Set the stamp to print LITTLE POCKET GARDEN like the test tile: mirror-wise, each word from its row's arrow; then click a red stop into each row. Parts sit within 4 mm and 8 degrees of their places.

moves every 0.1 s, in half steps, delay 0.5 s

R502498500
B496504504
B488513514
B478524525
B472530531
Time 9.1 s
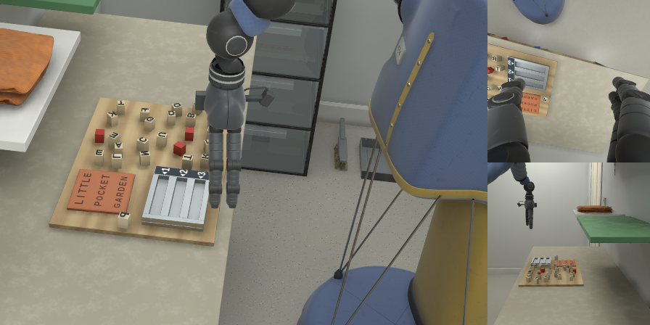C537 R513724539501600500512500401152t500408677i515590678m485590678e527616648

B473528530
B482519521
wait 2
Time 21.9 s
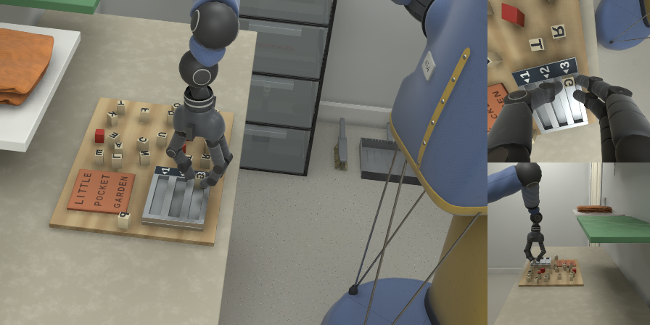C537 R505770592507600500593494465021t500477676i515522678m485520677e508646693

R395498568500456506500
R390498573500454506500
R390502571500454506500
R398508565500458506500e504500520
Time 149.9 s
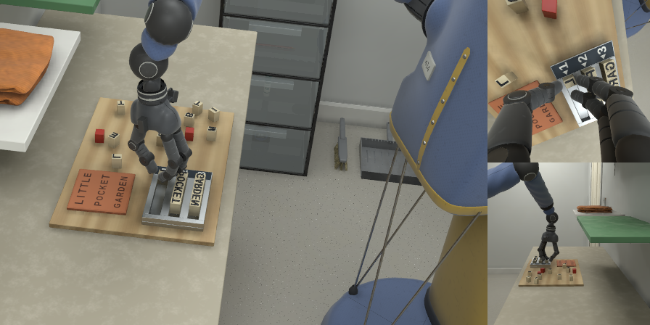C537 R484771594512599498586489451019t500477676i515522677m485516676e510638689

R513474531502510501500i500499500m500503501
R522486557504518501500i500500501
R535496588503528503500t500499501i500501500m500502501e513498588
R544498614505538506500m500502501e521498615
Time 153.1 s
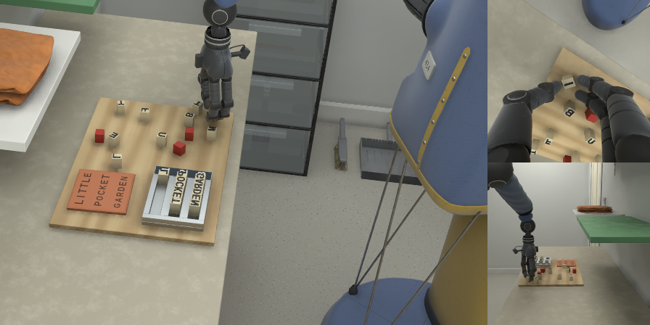C537 R510775662500600500538500407025t500475677i515523678m485523678e530647759

Rt500506497i500495498m500497498
R503488499t500507497i500494497m500496498
R503472499i500493498m500496499
R502454494500498500500
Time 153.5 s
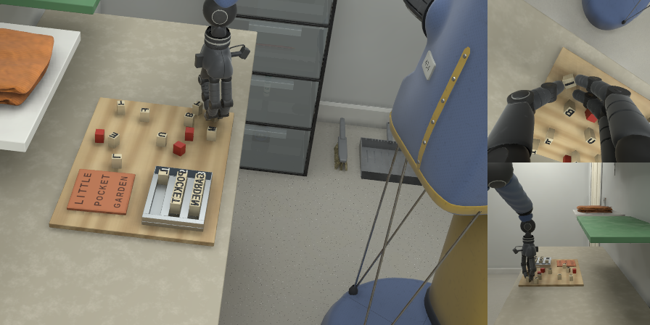C537 R510775662500600500538500407016t500481677i515520678m485518678e530647759

R499440489t500505499i500492498
R492444470501492498500e503468478
R482462444501484496500e482470450
R471482418500478494500e462480421
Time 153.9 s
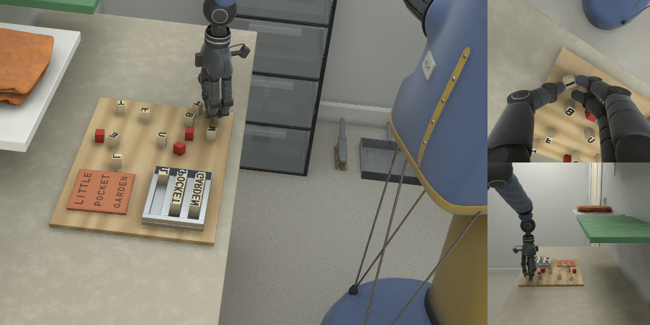C537 R510773662500600500538500407012t500483676i515520678m485515676e531646759

R463494396500472492500e448490404
R460498385499468491500e445494389
R458498380497466491500e450498386
R458496380496466492500e456500386
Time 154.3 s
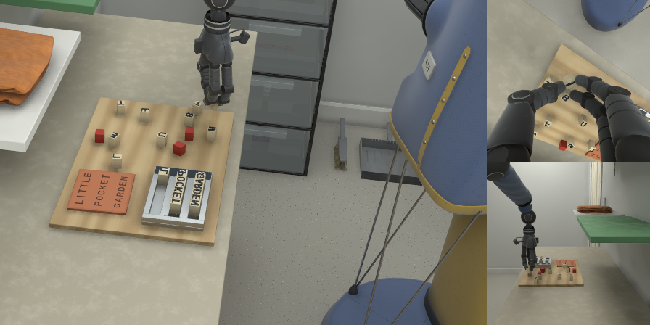C537 R509763657501600499542499409011t500483676i515520678m485513676e533641758

R459498381496466492500t500506498i500491497m500499500e461504383
R460498379494466492500e465506382
R458500378494466492500e470510382
R460502385494468494500e475514385
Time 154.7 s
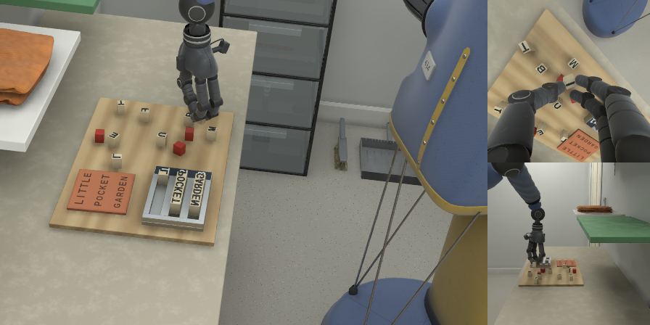C537 R500762636508600500560496420011t500483676i515520678m485513676e523637737

R464504399494472494500e481516398
R472504422493478496500e488514417
R482504448496486499500
R492500472497492501500
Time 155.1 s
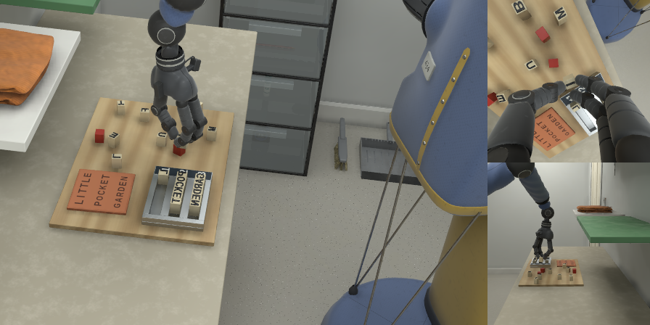C537 R491762610515599500578488438010t500483676i515520678m485512676e514636711

R499498489497498501500
hold
hold
hold
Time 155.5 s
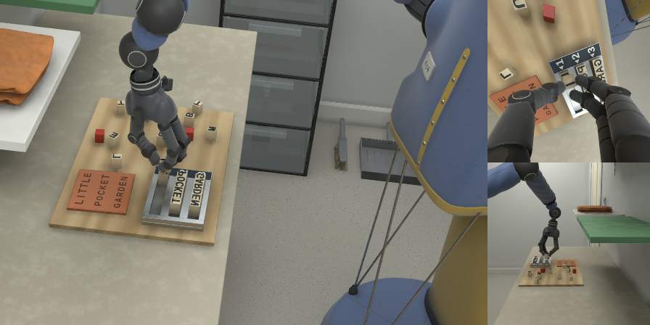C537 R484763591520598500587482454010t500483676i515520678m485512676e511638688

R503502499501508498500
R502508501502514494500
R501518503501512496500
R500524500
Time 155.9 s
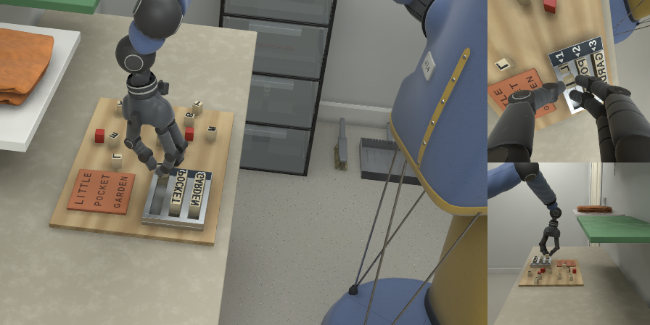C537 R483763589519598499588482456010t500483676i515520678m485512676e510639685

R501522498
R501514498
R500508500
R497504501
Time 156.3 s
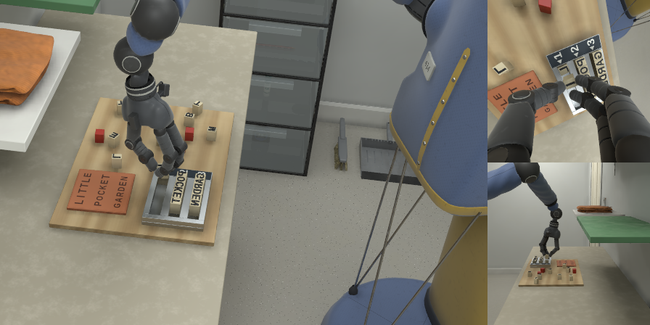C537 R483765589522598498585480451010t500483676i515520678m485512676e509640685

R499504502501500504500t500505499i500490497
R506506502501500511500
R510504501502500513500
R510502501501500511500
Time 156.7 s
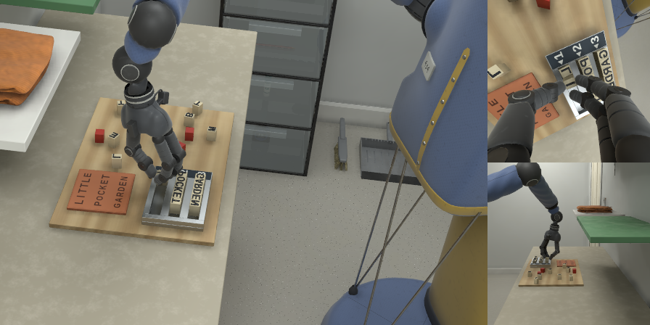C537 R483769589522598498584480450010t500483676i515520678m485512676e508644685

R506500500500500506500t500504498i500492497m500501500
Rt500503499i500493498m500502501
Rt500502499i500494498
Rt500504498i500492497
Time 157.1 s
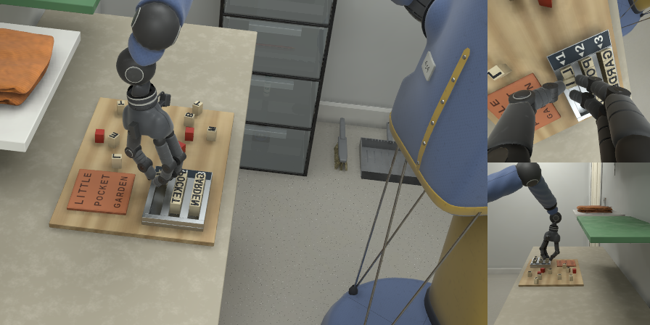C537 R483771589517599498585485450010t500483677i515520678m485512676e508644686

hold
R503498499m500500499
Rt500506498i500491497m500498499
R503500499
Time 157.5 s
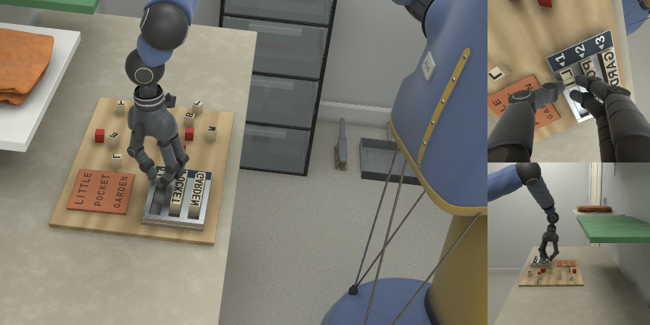C537 R483772590513599499586488450011t500482677i515520678m485513677e508643687

hold
hold
hold
Rt500503499i500495498
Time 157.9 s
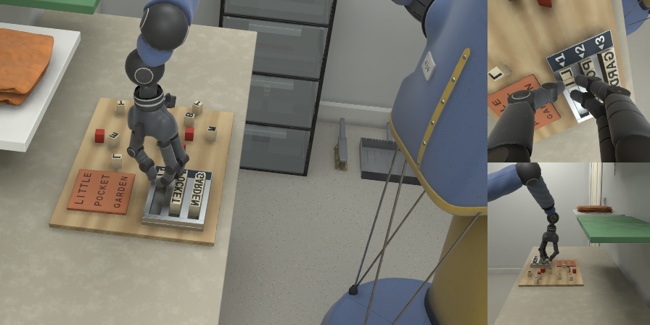C537 R483772590513599499586488450012t500482676i515519678m485513676e508643687

Rt500501500i500499500
Rt500498500i500502500m500502500
Rt500497500i500503500m500504500
Rt500496500i500504500m500505500
Ri500504500
Ri500505500
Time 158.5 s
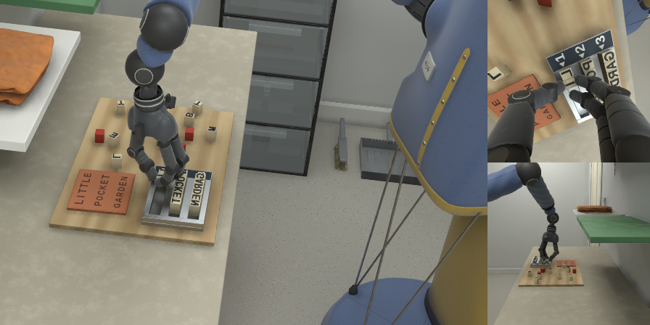C537 R483772590513599499586488450011t500482676i515519678m485512676e508644687

R503498499i500505501
R503490499i500505501
R504478501i500505501
R505468504499498502500i500504501
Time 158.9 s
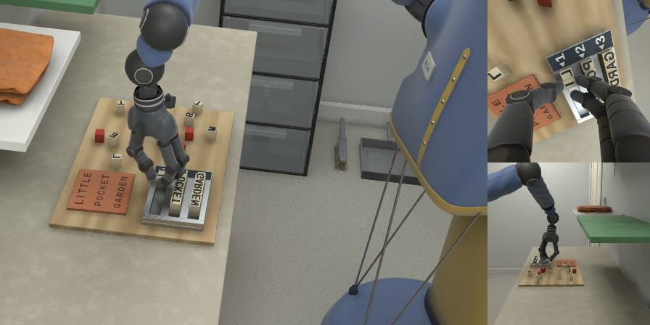C537 R483772590513599499586488450016t500479677i515521678m485515676e508644687

R505464510499496502500t500499500i500500501m500502501e510476507
R508472528499488502500i500497500m500504501
R515486553499476504500t500499500m500505502
R523496582497462503500t500499500
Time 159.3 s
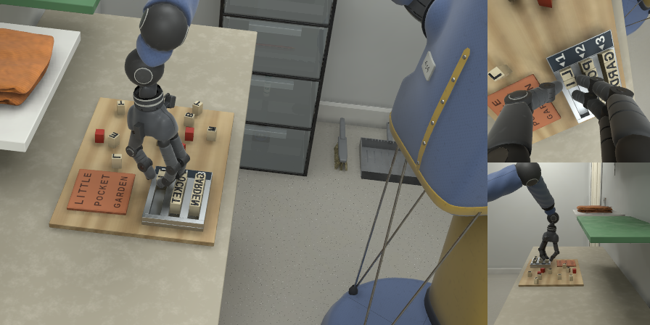C537 R483771590514599499586488450020t500478677i515523678m485517676e508643687

R528498607496452505500e523476593
R532496621496448507500i500499500e533472604
R534496626498446508500m500501500e538474608
R533496623498444506500e540480607
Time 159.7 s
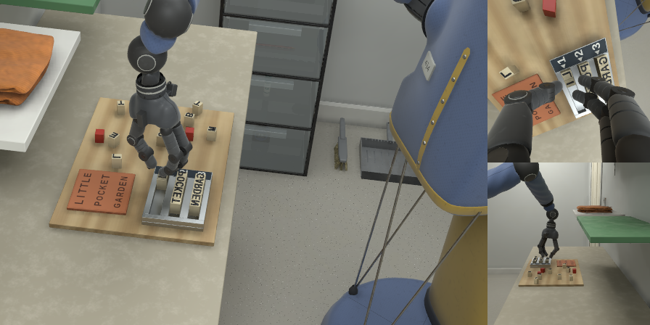C537 R484765593512599499588488453022t500477677i515525679m485518677e511638690

R533498623499444504500e545484606
R533500623501444504500e546490607
R532502625500444506500e552496608
R531506616500446506500e546522615
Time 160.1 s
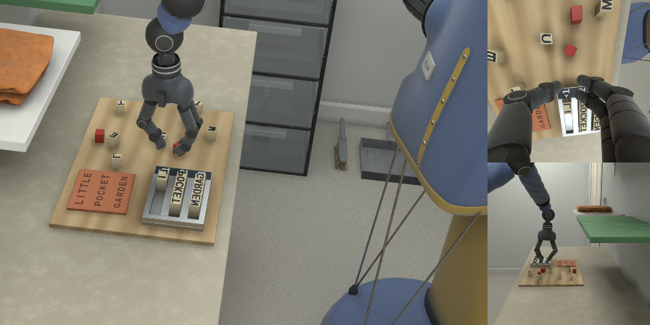C537 R489765614508600499598492484024t500476677i515523678m485522678e516632710

R528510605501452504500e531566623
R523512582503464503500e519576602
R514510555504476501500e515548561
R509504526504486501500
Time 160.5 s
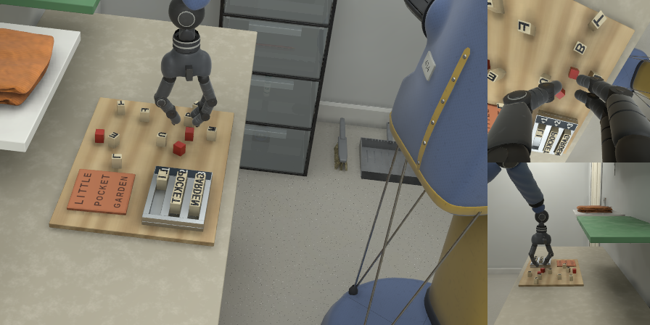C537 R496765641504600499597496525024t500476677i515523678m485522678e526628733

hold
R503498499
hold
hold
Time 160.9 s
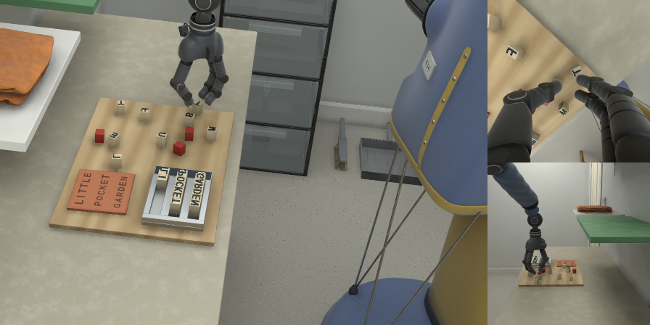C537 R501768663500600499582501557024t500476677i515523678m485522678e534638758

hold
R503496499
R503494497
hold
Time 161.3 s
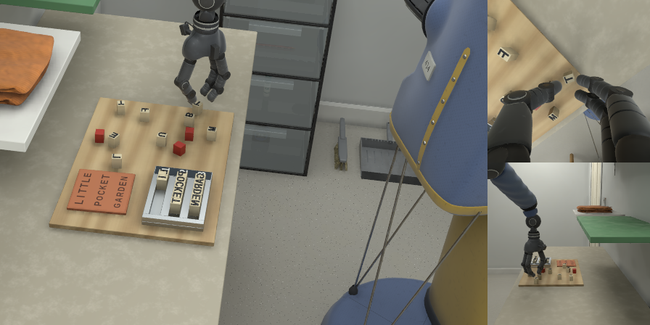C537 R502768667500600500579500562024t500476677i515523678m485522678e536640761

hold
hold
R503504499500496500500e495518509
R503512499500494500500e491530514
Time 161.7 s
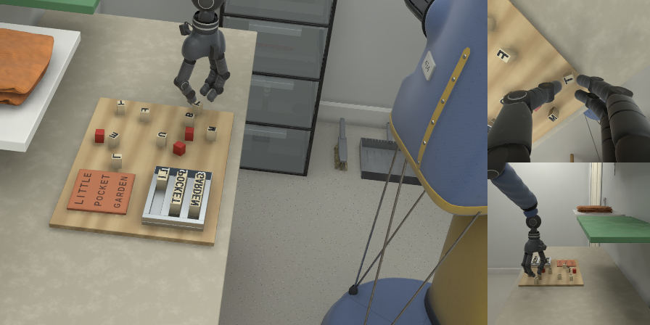C537 R502769667500600500579500562024t500476677i515523678m485522678e536640761

R502522501500494500500e488538513
R503524499500496500500e488538511
R503520499
R503514499
hold
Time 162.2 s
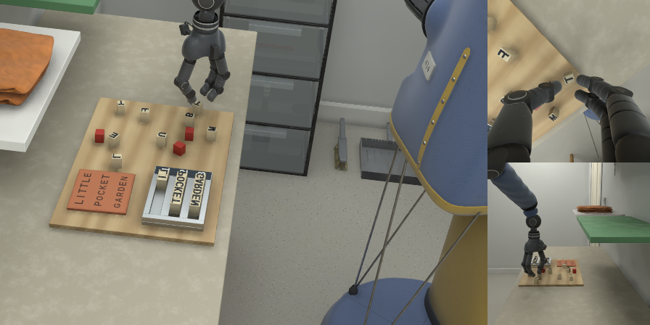C537 R502769667500600500578500562024t500476677i515523678m485522678e535640761

hold
hold
R503498499t500505500i500495500m500495500
hold
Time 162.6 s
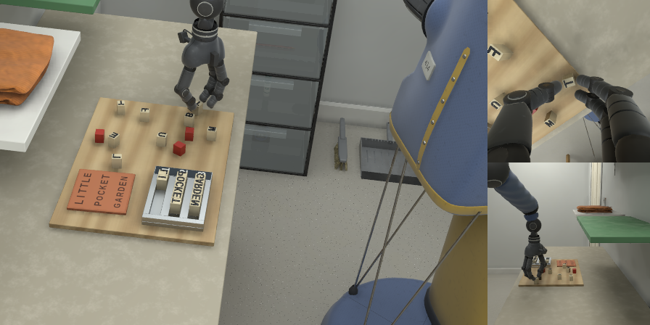C537 R502774667500600500576500565024t500476677i515523678m485522678e533647762

Rt500505500i500495500m500495500
Rt500502499i500498499m500499499
Rt500505498i500496498m500498499
Rt500507497i500494497m500496498
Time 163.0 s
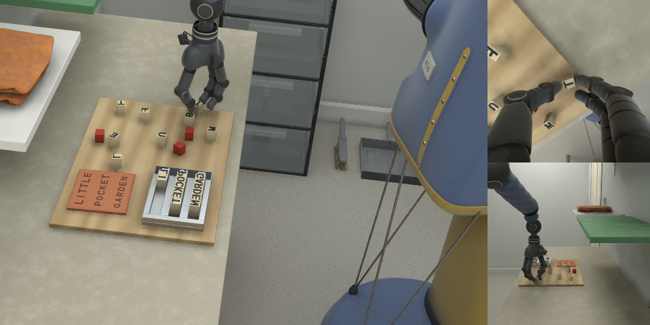C537 R502775667500600500576500565024t500476677i515523678m485522678e532647762

R503488499i500494498
R503472499t500506498i500493498
R500452494m500498500
R500438485500504500500
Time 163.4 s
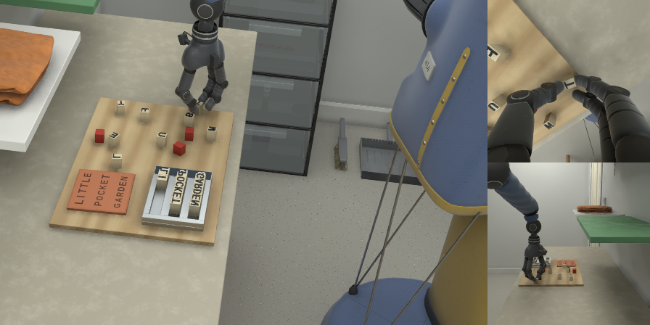C537 R502775667500600500576500565016t500480677i515519678m485517678e533647762

R496442467501514498500
R487464440499524496500e476476449
R478484407500536494500e453482416
R472494382500546492500i500491498e439492393
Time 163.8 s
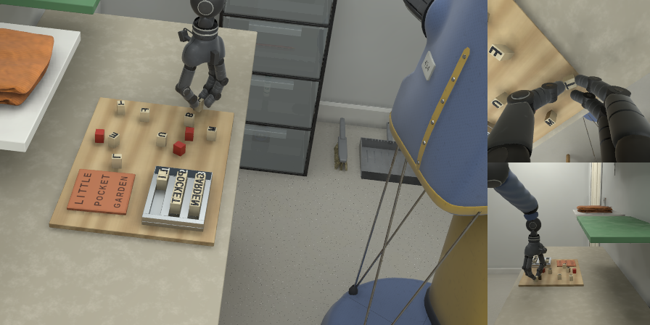C537 R502771667500600500576500565012t500482676i515520678m485514676e533646763

R470496367503552490500e434504383
R471496365503554490500e439510380
R471496363502554492500e445514380
R471498363502554492500e451520380
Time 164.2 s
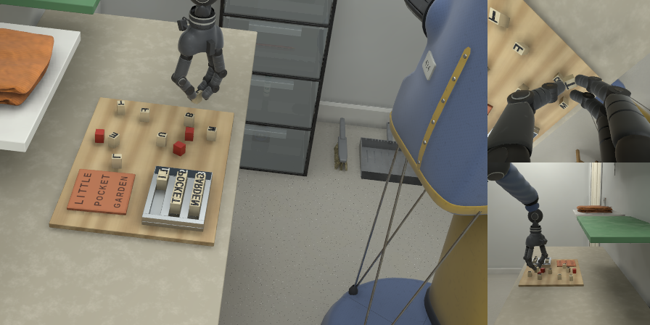C537 R500762658502600499584499554011t500483676i515520678m485513676e532641758

R469500363504554493500e454526377
R469500365504554493500e461532377
R471502372504552493500e467534383
R477506386504546493500e481518387
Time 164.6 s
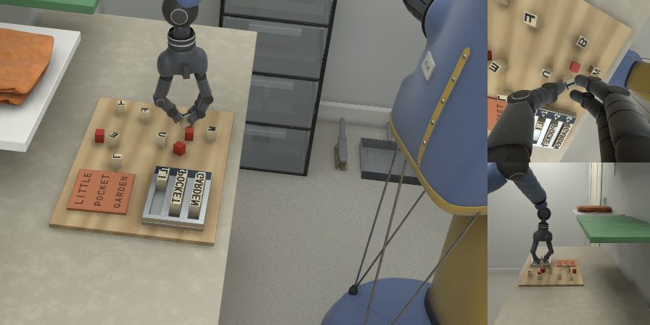C537 R494762630509600500598491519011t500482676i515520679m485513676e519639732

R482504411504536495500e494498404
R487502440503524499500e499500437
R493500469500514500500
hold
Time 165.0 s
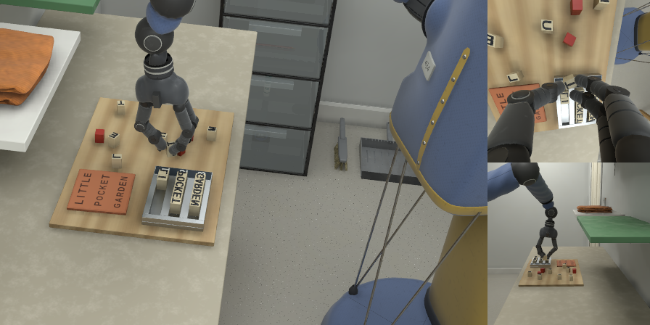C537 R487762601516599499597485479011t500482676i515519679m485513676e510643704

Ri500490497m500499500
hold
hold
R502502501503506497500
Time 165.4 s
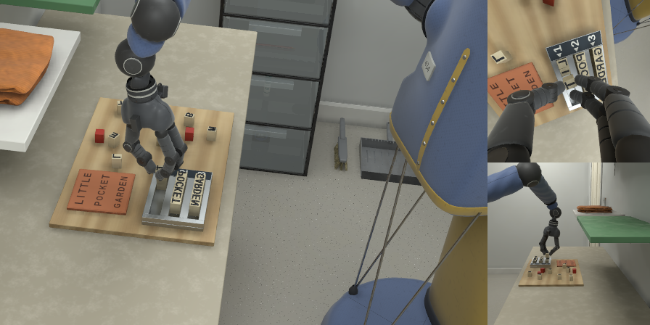C537 R483763584519598499588482457011t500482676i515519679m485513676e508645684

R501510503504510493500
R501518503502508492500
R502522501
R503520499
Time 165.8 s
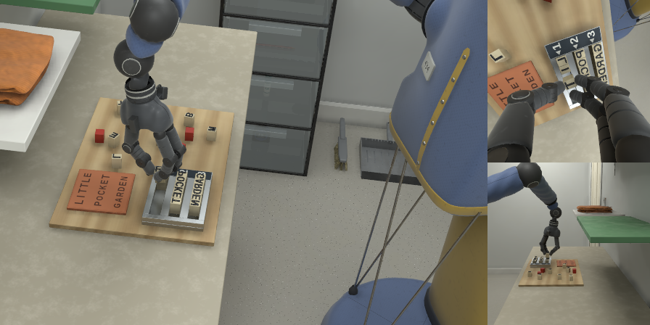C537 R483764584519598498588482456011t500482676i515519679m485512676e507645684

R503516499
R498508499
R496504501501500503500
R502504501502500507500
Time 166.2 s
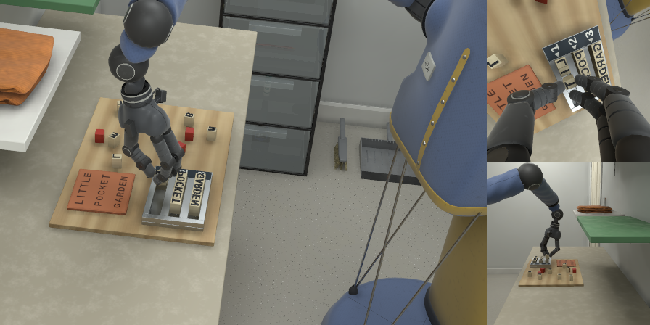C537 R482766585523597499585479451011t500482676i515519679m485512676e506648683

R508506500501500511500
R508504500500500513500
R508502500501500511500
R506500500500500506500
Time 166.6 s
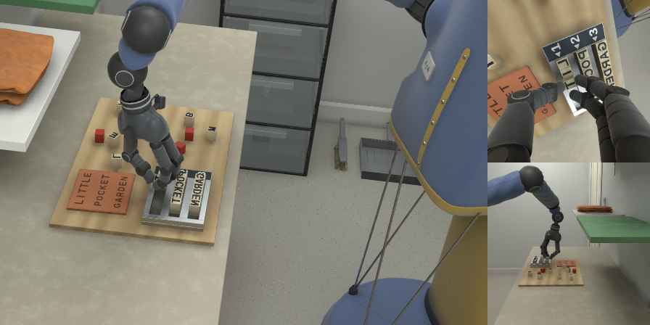C537 R482770585523597499585479451011t500482676i515519679m485512676e505651682

hold
hold
hold
hold
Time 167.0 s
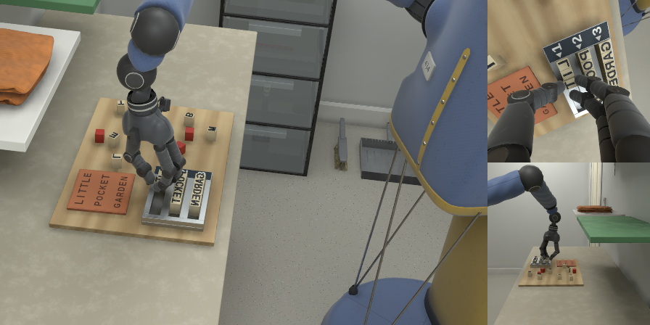C537 R483771585516599499586485451011t500482676i515519679m485512676e506650684

R502498501
R504500501
hold
R502498501
hold
Rt500505499i500490496
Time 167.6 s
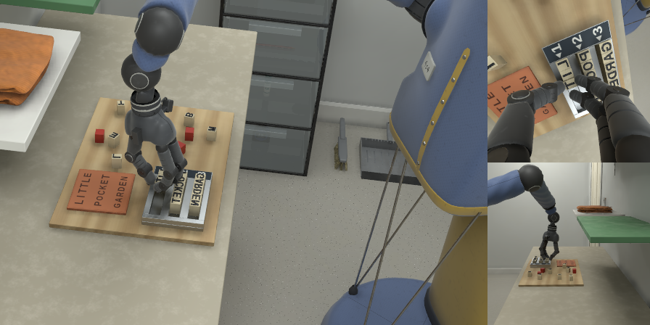C537 R483771585515599499586487451011t500482676i515519679m485512676e506650684

hold
Rt500502499i500495498
Rt500500499i500500501
Rt500498499i500501500m500502500
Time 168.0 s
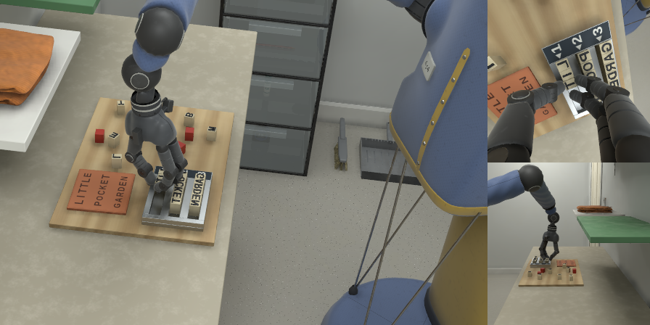C537 R483772585515599499586487451011t500482676i515519679m485512676e506650684

Rt500497500i500503500m500503500
Rt500496500i500504499m500505500
hold
Ri500504500
